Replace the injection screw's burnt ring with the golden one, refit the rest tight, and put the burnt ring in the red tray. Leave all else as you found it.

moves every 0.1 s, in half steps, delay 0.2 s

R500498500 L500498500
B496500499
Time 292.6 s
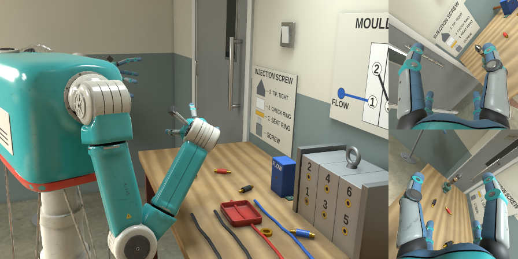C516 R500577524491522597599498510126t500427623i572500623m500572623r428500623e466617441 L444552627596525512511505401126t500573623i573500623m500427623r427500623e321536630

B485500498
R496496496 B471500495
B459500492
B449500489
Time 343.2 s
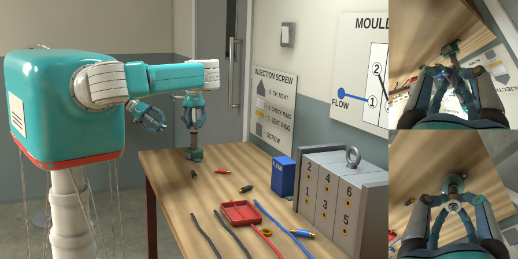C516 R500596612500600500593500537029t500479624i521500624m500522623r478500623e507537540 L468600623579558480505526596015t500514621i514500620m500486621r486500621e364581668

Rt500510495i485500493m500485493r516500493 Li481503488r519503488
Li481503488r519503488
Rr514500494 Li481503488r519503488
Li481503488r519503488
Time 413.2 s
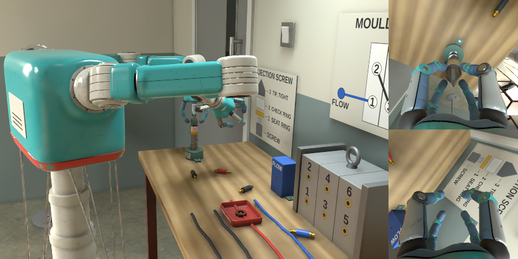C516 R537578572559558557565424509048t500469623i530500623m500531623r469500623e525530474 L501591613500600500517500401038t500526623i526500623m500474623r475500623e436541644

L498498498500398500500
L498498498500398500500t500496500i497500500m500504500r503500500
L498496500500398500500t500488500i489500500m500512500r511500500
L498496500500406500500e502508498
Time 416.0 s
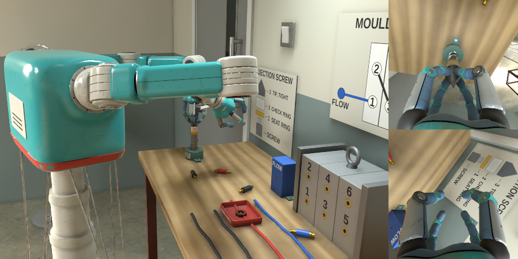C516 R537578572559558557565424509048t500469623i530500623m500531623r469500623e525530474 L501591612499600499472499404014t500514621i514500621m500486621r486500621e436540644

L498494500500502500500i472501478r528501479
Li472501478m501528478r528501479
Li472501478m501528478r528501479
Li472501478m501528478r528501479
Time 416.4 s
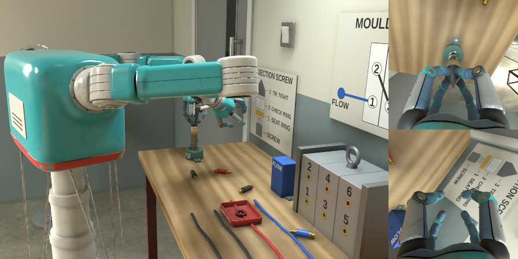C516 R537578572559558557565424509048t500469623i530500623m500531623r469500623e525530474 L501591612500600500472500404014t500514621i514500621m500486621r486500621e436540644

L498494500500510500500i472501478m501528478r528502479
L498494500500516500500i472502478m501528478r528502479
L498494500500512500500i472502478m501528478r528502479
Li472502478m501528478r528502479
Li472502478m501528478r528502479
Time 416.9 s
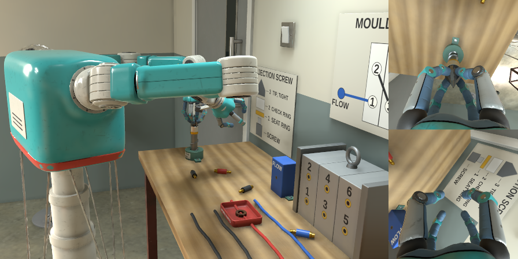C516 R537578572559558557565424509048t500469623i530500623m500531623r469500623e525530474 L501591612500600500466499406014t500514621i514500621m500486621r486500621e436540644

Li472502478m501528479r528502479
L498494500500504498500i472502478m501528479r528502479
L498494500500510498500i472502478m501528479r528502479
L498494500502516500500i472502478m501528479r528502479
Li471502478m501528479r528502479
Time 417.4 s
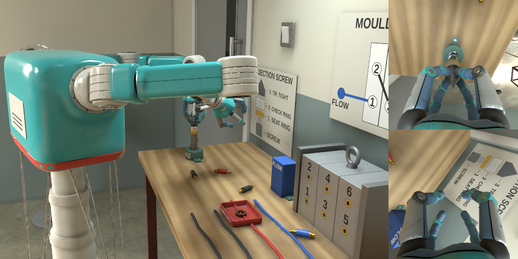C516 R537578572559558557565424509048t500469623i530500623m500531623r469500623e525530474 L501591612500600499464499407014t500514621i514500621m500486621r486500621e436540644

L498494500500510500500m500529477r529500477
hold
hold
L498494500502504500500i472500478r528500478
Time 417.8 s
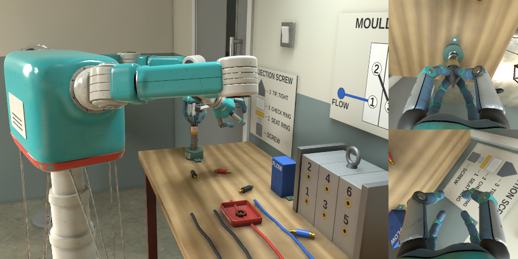C516 R537578572559558557565424509048t500469623i530500623m500531623r469500623e525530474 L501591612500600499462499407015t500514621i514500621m500486621r486500621e436540644

L498494500502500500500t500486491i479500485m500522485r521500485
L498494500500502500500t500503499i499500497m500501497r501500497
Lt500514502i514500502m500486502r486500502
Lt500516503i516500503m500483503r484500503
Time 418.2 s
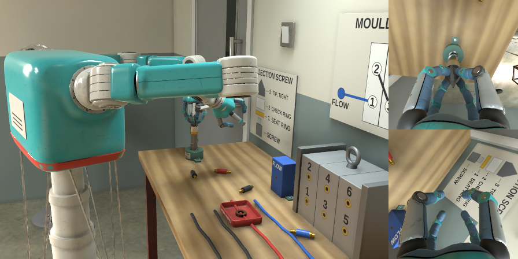C516 R537578572559558557565424509048t500469623i530500623m500531623r469500623e525530474 L501591612500600500464500407015t500514621i514500621m500486621r486500621e436540644

Lt500514502i516500503m500483503r483500503
Lt500505501i507500501m500492501r492500501
L500494498m500498500r498500500
L498476498t500499500i499500500m500501500r501500500
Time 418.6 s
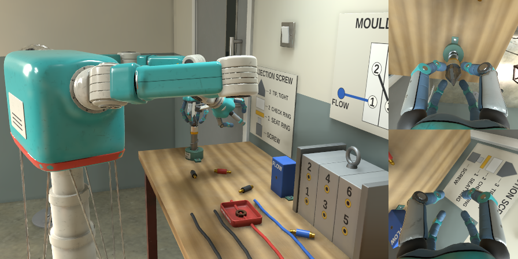C516 R537578572559558557565424509048t500469623i530500623m500531623r469500623e525530474 L501591613500600500463500407047t500531623i530500623m500470623r470500623e436540644

L498454498t500499500e500482500
L496434500502500496500e498474504
L494424506504500494500
L489432517505500486500
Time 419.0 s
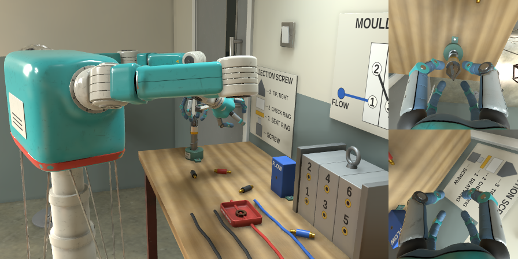C516 R537578572559558557565424510048t500469623i530500623m500531623r469500623e525530474 L501585613500600500463500407047t500530623i530500623m500470623r470500623e436536644

L484452527508500477500
L481470536510502471500
L479482540512502467500
L477488540512502467500
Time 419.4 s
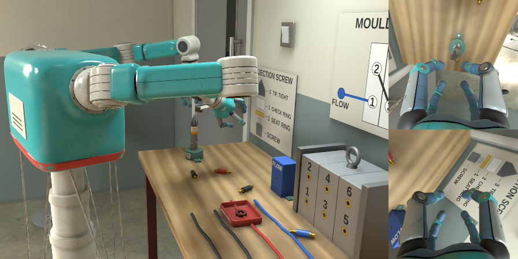C516 R537578572559558557565424509048t500469623i530500623m500531623r469500623e525530474 L499572617513599505463509408046t500530623i530500623m500470623r470500623e429531653

L477492540514502467500
L479492540514502467500
L479494540512502467500
L479494540512500467500
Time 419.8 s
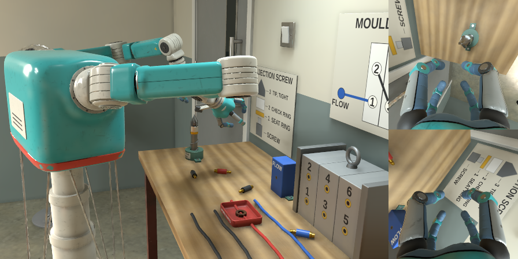C516 R537578572559558557565424510048t500469623i530500623m500531623r469500623e525530474 L495570626537592513466527410046t500530623i530500623m500470623r470500623e417532664

L477494540514500467500
L477494540514502467500
L479492538514502469500
L481494538512500469500
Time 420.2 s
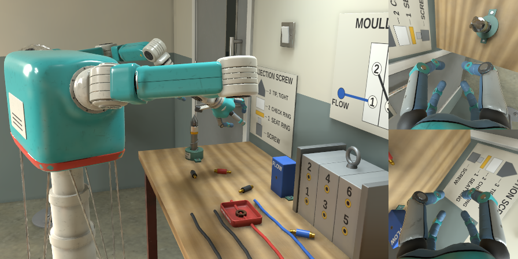C516 R537578572559558557565424510048t500469623i530500623m500531623r469500623e525530474 L491569635559578521474543414046t500530623i530500623m500470623r470500623e404535673

L482494533512500471500
L486494525509502479500
L491496517505502486500
L495496508503500492500
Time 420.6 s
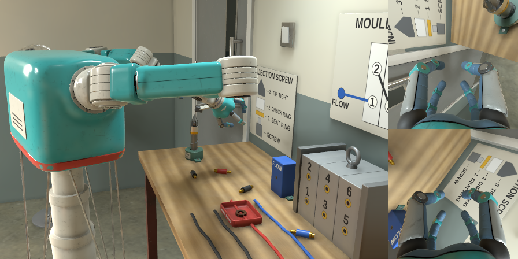C516 R537578572559558557565424510048t500469623i530500623m500531623r469500623e525530474 L488568643574561526484555418046t500530623i530500623m500470623r470500623e393538677

hold
hold
hold
hold
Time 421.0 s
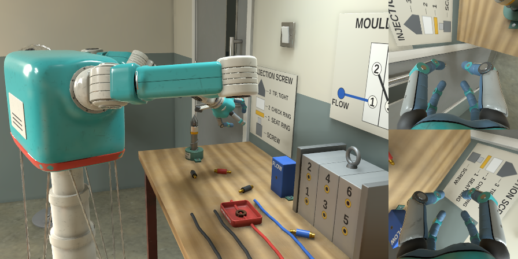C516 R537578572559558557565424509048t500469623i530500623m500531623r469500623e525530474 L487568645577557527486557419046t500530623i530500623m500470623r470500623e391539678

L500498498
hold
hold
hold
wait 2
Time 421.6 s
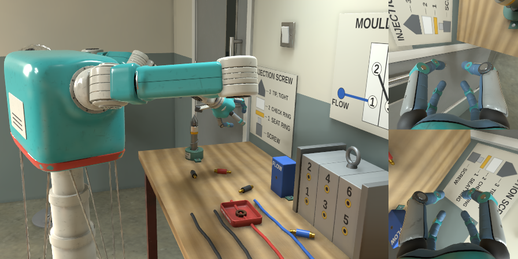C516 R537578572559558557565424509048t500469623i530500623m500531623r469500623e525530474 L488568645577557527486557419046t500530623i530500623m500470623r470500623e391539678

hold
hold
hold
hold
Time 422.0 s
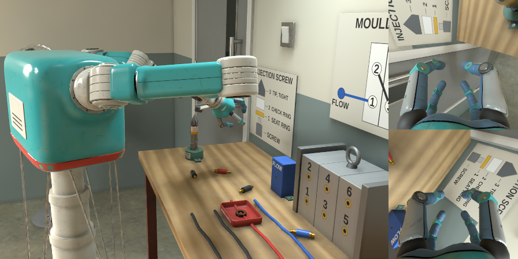C516 R537578572559558557565424509048t500469623i530500623m500531623r469500623e525530474 L488568645577557527486557419046t500530623i530500623m500470623r470500623e391539678

hold
hold
hold
hold
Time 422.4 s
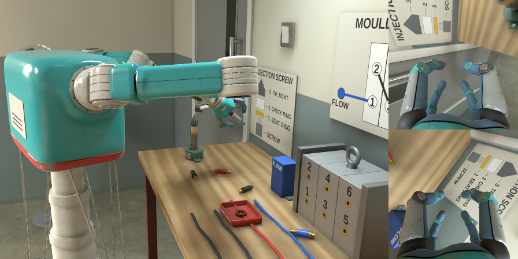C516 R537578572559558557565424510048t500469623i530500623m500531623r469500623e525530474 L488568645577557527486557419046t500530623i530500623m500470623r470500623e391539678

done
